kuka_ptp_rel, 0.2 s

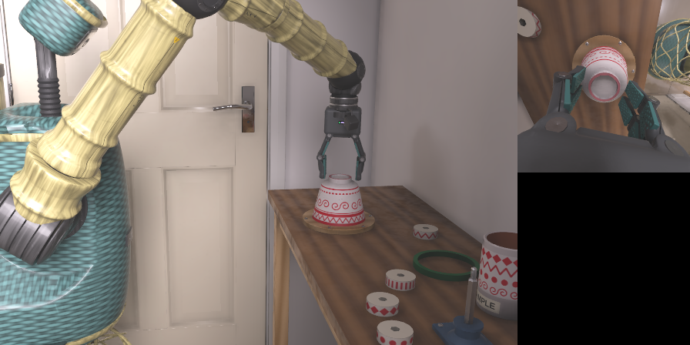R joints 146 9 45 97 148 67 152, 683 61 125, 0 0 -100, -98 20 0, 68. Torso joints 379. Camera 458 -1226 459, 3 97 -25, 100 -3 0

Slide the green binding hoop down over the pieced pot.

PTP_REL {A1 0.55, A2 1.60, A3 -0.33, A4 0.30, A5 -0.17, A6 -0.64, A7 -0.20}
